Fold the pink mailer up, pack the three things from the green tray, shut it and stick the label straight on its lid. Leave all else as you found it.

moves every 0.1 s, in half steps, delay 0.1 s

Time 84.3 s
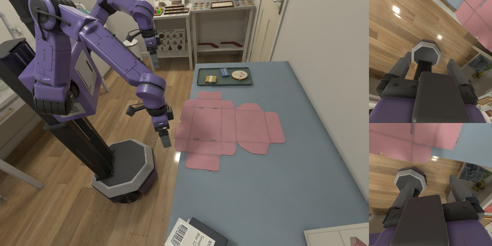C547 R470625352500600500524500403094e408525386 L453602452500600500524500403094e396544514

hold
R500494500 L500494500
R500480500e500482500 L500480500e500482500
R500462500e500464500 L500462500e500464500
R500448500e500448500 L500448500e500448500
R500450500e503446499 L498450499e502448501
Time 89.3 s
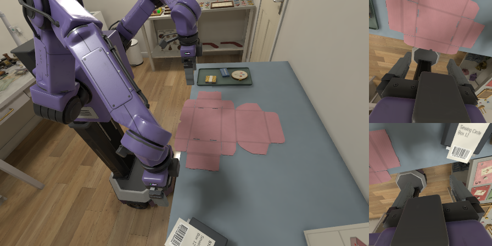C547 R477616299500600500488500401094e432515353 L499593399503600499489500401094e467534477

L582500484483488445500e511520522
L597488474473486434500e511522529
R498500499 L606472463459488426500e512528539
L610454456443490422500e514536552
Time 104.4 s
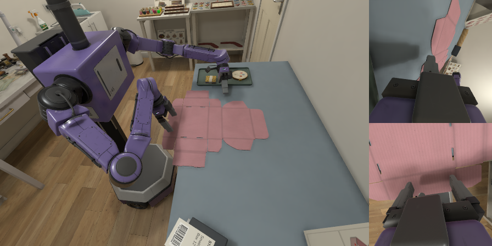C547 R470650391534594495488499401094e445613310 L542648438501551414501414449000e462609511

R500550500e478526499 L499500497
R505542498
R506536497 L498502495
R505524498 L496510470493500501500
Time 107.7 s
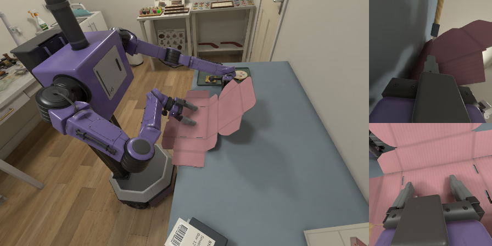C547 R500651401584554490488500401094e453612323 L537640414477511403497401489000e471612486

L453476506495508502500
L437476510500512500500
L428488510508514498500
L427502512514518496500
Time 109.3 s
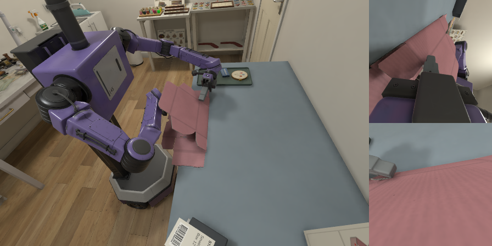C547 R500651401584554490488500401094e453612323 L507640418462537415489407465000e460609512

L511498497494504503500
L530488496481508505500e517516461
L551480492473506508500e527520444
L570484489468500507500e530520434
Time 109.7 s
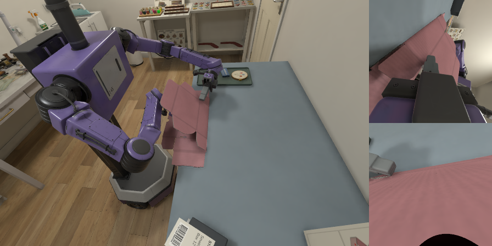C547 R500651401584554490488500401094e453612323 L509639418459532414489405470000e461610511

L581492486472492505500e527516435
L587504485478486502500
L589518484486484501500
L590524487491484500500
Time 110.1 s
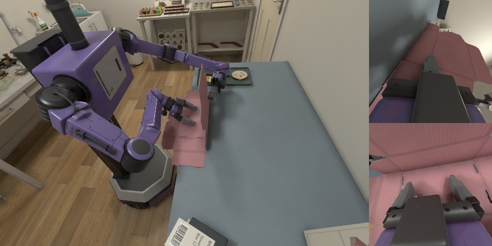C547 R500651401584554490488500401094e452612323 L521637416462518409493402484000e466613500

L576526511498486499500
L557516553505488498500
R499524497 L541506594511488497500
R498512499 L532498622514490496500e491482552
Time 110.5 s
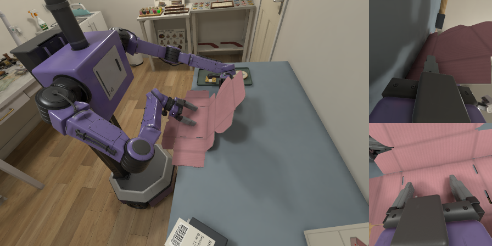C547 R500651401584554490488500401094e452612323 L532640420468517407493401484000e471611490

R501496498 L524498608511492497500
R502478497 L515498566
R502470497 L506500526
R498474499
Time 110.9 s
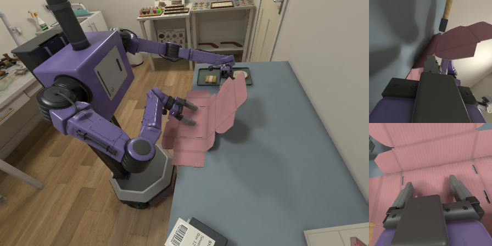C547 R500650401582557490488500401094e453612322 L536640436473523407493403479000e470608498

hold
R500496500
Re495506502
hold
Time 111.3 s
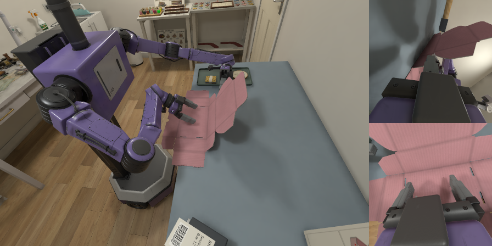C547 R500647401581557490488500401094e453611322 L536640436473523407493403479000e470608498

hold
hold
L500500500
R500494500e502492501 L500492500e499492502
R500478500e502478501 L500476500e499478502
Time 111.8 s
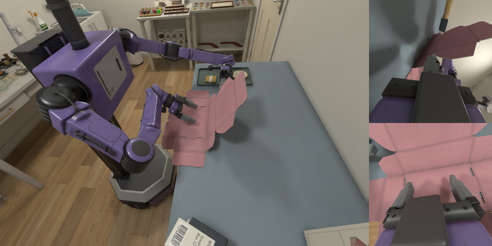C547 R500647400581557490488500401094e452612322 L536640436473523407493403479000e470608498

R500458500e502460501 L500458500e498462503
R500440500e502450501 L500440500e499450506
R500440500e502448501 L500440500e500446504
R500444500e500450500 L500444500e498448503
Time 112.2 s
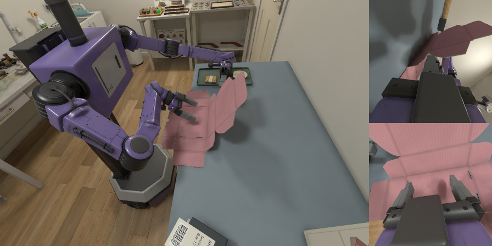C547 R500642401581557490488500401094e453607322 L536634436473523407493403479000e470603498

R500450500e499450502 L500450500e500450500
R500448500e499450502 L500448500e499450502
R500450500e499450502 L500450500e500450500
R498452499e500450500 L498452499e500450500
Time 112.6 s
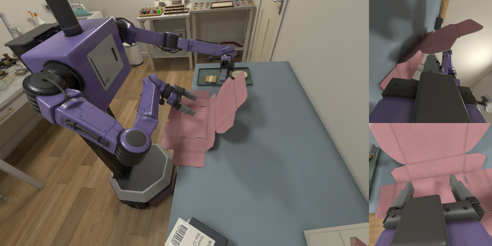C547 R500633401581557490488500401094e453598322 L536625436473523407493403479000e470594499

R498452499e500450500 L498452499e498450499
R500456500e499450502 L500456500e500452496
R500468500e499456502 L500468500e499458493
Le499474493
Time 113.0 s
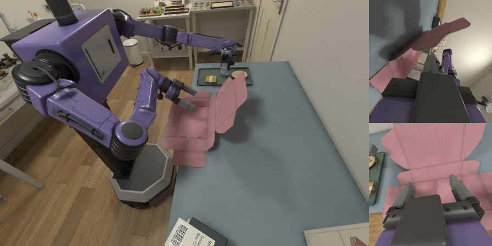C547 R500624400581557490488500401094e453590322 L536617436473523407493403479000e470586499

hold
hold
hold
R500498500 L500498500
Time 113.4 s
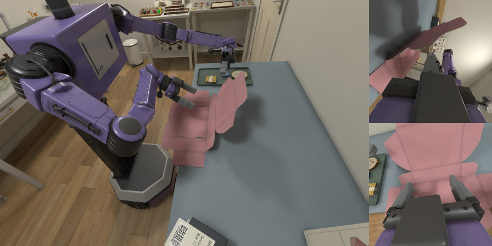C547 R500623400581557490488500401094e452587322 L536615436473523407493403479000e470583498

hold
R497500498499500502460 L497498501503500499540
R475518495501500510460 L474506509510496499540
R447540488503502520460 L446516518518490496540
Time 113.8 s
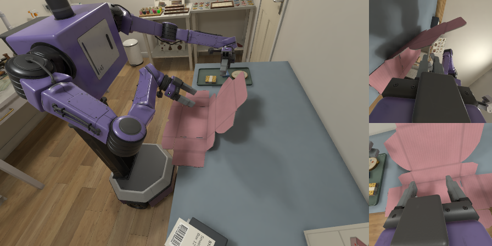C547 R500623400581558490488500401061e453587322 L536615436473523407492403478031e470583498

R423558486504502530460 L421524526525486496540
R400572482504502537460e463534477 L395528535531482494538e396486639
R381586479506502547460e457538471 L377532539538480494500e384464636
R365592470510500552500e448534457 L383540512552478486500e399450610
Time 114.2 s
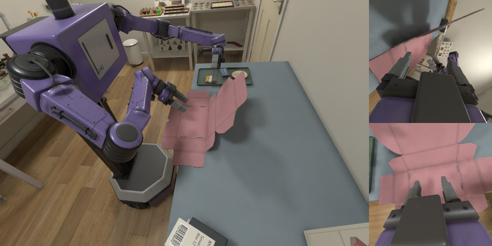C547 R487632398570570491487500401048e449590320 L523619440481537409493407464094e459583515

R354586466515500550467e443522442 L406544472568480477500e440448569
R351574459523498545500e431506422 L435546429578482468500e493462521
R352564453530498540500e421490407 L457544402585484463500e541482477
R400578466531500522500e427492422 L469540393587484460500e578500439
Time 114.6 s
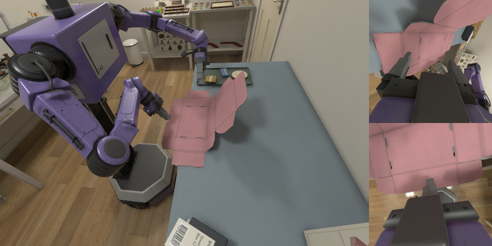C547 R464646393549587499487506401000e440594311 L508627435497570429488429431094e447575530

R465602489528502500500e447506459 L474536391589484456500e605514399
R509598508520502486500 L478534396590482454500e621518359
R520564509 L481534400587482455500e622516321
L496556422569486463500e589522334
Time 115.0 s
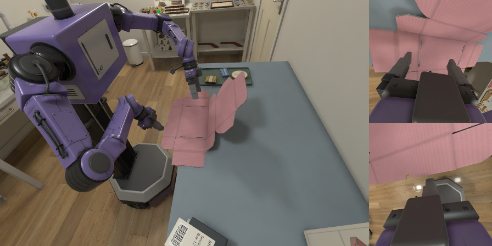C547 R456661391547587511486519403000e430595302 L503633418520594471484474405094e461577516

L512592450542492475500e542538381
L518606480e505546438
L513598498e491542472
L507568504e491528488
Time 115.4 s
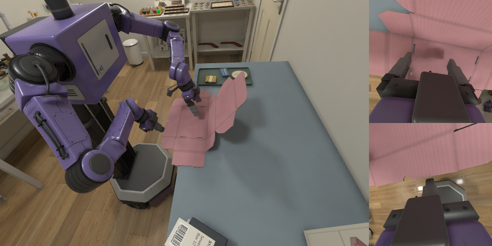C547 R457662390549586512487521403000e430595303 L504647409534594495487500401094e472582494

L502548504e492520493
L500528500
hold
hold
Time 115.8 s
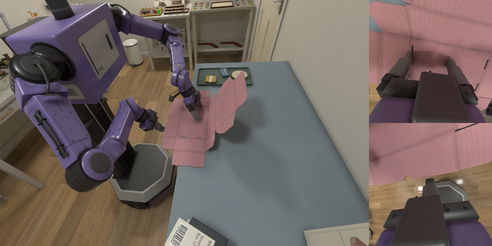C547 R457662391549586512487521403000e430595303 L505653409535594495487500401093e471585493

L499514502501500503500
hold
hold
hold
hold
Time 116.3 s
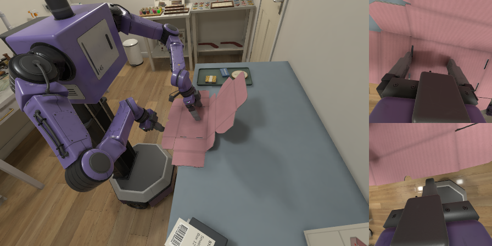C547 R457662391549586512487521403000e430595303 L505653409535594495487500401093e471585493

R503500499
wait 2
R514498496 L499518502
R524494495501498503500 L499520502
R524480495504498509500
R517468498506496515500
R513452498509496521500
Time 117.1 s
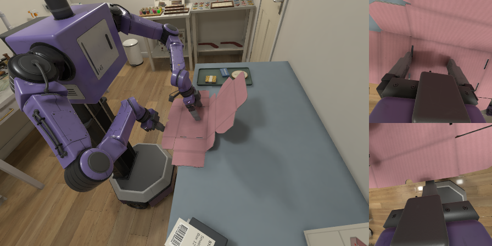C547 R459661390548587513487521403000e431594302 L504653409535594495487500401093e471585493

R520444497512494523500
R531436497513494521500
R545436498513494517500
R558442496514496512500
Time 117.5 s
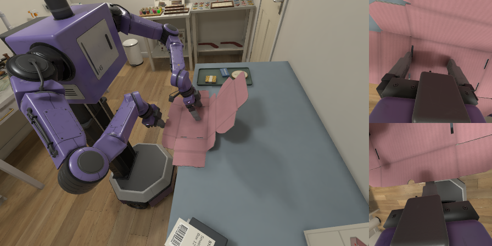C547 R461653390536591519487525404000e432586298 L505653409535593496488500401094e471585492

R566454496512498507500
R567472494511498504500
R565488495511500501500e498486492
R560500495510502494500e491500495
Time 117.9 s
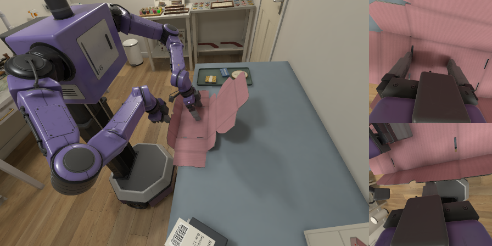C547 R469645389530592526488531406000e434579295 L505653409535593496488500401094e471585492

R557508493508506486500
R552516493505508480500
R545518493500508479500
R538520494499506486500
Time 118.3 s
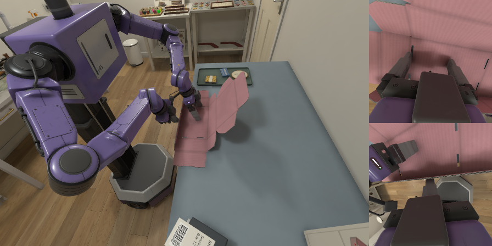C547 R477645389535589530488537408000e433579294 L505653409535593496488500401094e471585492

R531520494
R523516497500502496500
R516514495
hold
